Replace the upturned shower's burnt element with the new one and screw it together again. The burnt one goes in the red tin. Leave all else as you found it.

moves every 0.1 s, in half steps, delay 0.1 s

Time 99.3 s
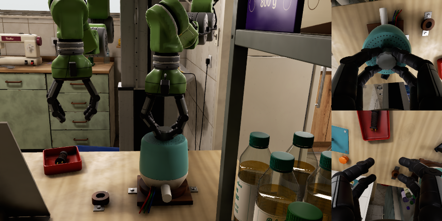C516 R443557432500600500594500533044t519470646i518530646m482530647r482470646e438518506 L499562419500600500403500525015t520514645i518484645m482485645r482516645e518503495

L501496503500606500500
L500496504499582502500t498480490i501533482m501530483r501468482
L500496504499540502500t497478489i501536479m501533481r501465480
Lt497477488m500531481
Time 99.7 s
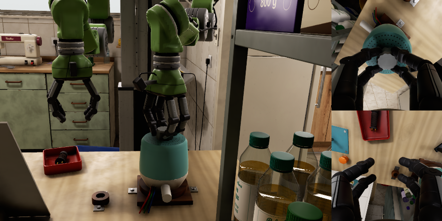C516 R443557432500600500594500534044t519470646i518530646m482530647r482470646e438518506 L499562419500600500438500579015t522514644i518483645m482488644r482514645e518501495

L498496504500504500500
hold
hold
Lt497480489i500533482m500527483r500470483
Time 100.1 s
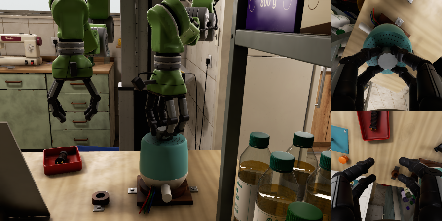C516 R443557432500600500594500534044t519470646i518530646m482530647r482470646e438518506 L499562419500600500439500580014t523513644i518483645m482488644r482514645e518501495

Lt496494497i500517493m500511494r500486494
Lt496509501i500497500m500491501r500506501
Lt496514502i500490501m500484502r500514502
Lt496516502i500489501m500482502r500515502
Li500491501m500486501r500513501
Lt499503501i500497501m500496501r500504501
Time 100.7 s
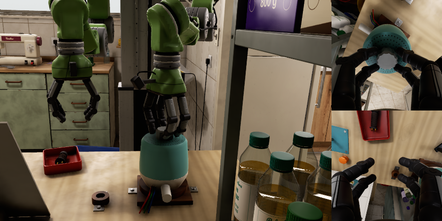C516 R442557432500600500594500533044t519470646i518530646m482530647r482470646e438518506 L499562419500600500440500580039t519528646i518473646m482473646r482527647e518501495

Lt500499500
L501494503i500501500m500502500r500498500
L501482503m500502500
L503466503t500499500
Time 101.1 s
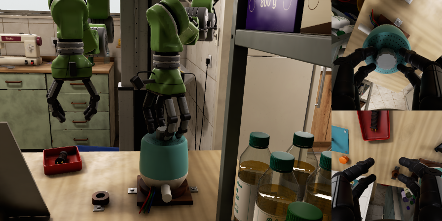C516 R443557432500600500594500533044t519470646i518530646m482530647r482470646e438518506 L499561419500600500441500580041t518529647i518472647m482471647r482529647e518500495

L506452507500498500500
L520450514500492500500t500506500i500494500m500494500r500506500
L544464524500486500500t500510500i500490500m500490500r500509500
L568480535500478500500
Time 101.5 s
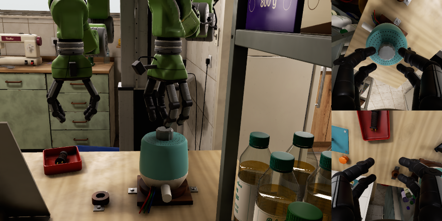C516 R442557432500600500594500533044t519470646i518530646m482530647r482470646e438518506 L502552421500600499438500578046t518531647i518469647m482469647r482531647e521497498

L586490543501472498500
L595496547503468499500
L595498547502466501500
L593498547503466499500r500501500
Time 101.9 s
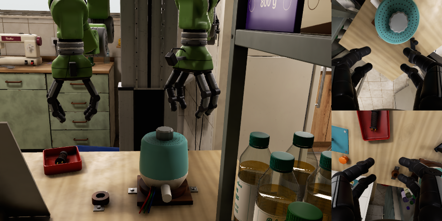C516 R443557432500600500594500533044t519470646i518530646m482530647r482470646e438518505 L519550430499600499423500563059t518538647i518462647m482462647r482537647e529501508

L590498548503468499500
L580500543501472498500
L558500531501480498500
L536500518503488499500e511512505
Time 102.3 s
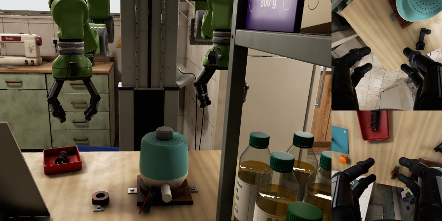C516 R443557432500600500594500533044t519470646i518530646m482530647r482470646e438518505 L537550439500600498411500545060t518538647i518462647m482462647r482538647e535503516

Re500494500 L514498508e504512495
L503500503e500504496
hold
hold
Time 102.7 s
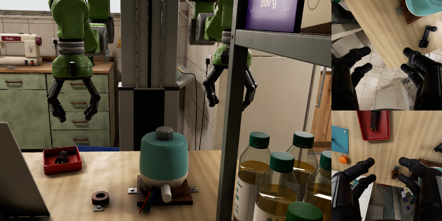C516 R443557432500600500594500533044t519470646i518530646m482530647r482470646e438517506 L540550440500600500409500542060t518538647i518462647m482462647r482538647e536504516

hold
hold
hold
hold
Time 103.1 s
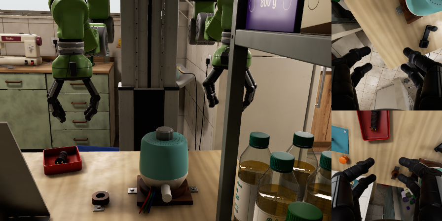C516 R443557432500600500594500533044t519470646i518530646m482530647r482470646e438517506 L540550440500600500409500542060t518538647i518462647m482462647r482538647e536504516

hold
hold
hold
hold
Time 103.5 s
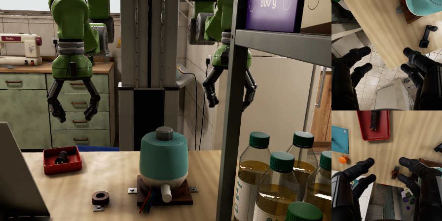C516 R443557432500600500594500533044t519470646i518530646m482530647r482470646e438517506 L540550440500600500409500542060t518538647i518462647m482462647r482538647e536504516

done
